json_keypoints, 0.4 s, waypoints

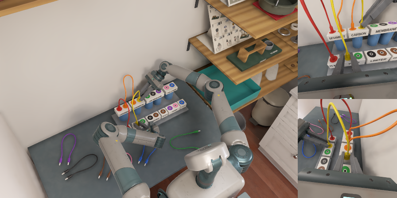R 785 -152 145, 1 72 -69, 100 -1 0, 23. L 660 -57 70, 87 -1 -49, -1 -100 0, 23. Base. Camera -180 450 1559, 51 -36 -78, -53 -84 3
{"right": {"points": [783.6, -238.5, 228.8, 763.3, -151.9, 145.4, 806.5, -152.5, 145.5]}, "left": {"points": [555.5, -56.2, 129.0, 660.0, -78.6, 70.4, 660.4, -36.0, 70.3]}, "base": [0.0, 0.0, 0.000]}

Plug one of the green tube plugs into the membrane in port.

{"right": {"points": [781.8, -270.5, 295.1, 756.0, -188.7, 208.5, 799.1, -186.5, 208.5]}, "left": {"points": [513.5, -55.9, 156.6, 618.0, -78.3, 98.1, 618.4, -35.8, 98.0]}, "base": [0.2, -0.2, 0.000]}
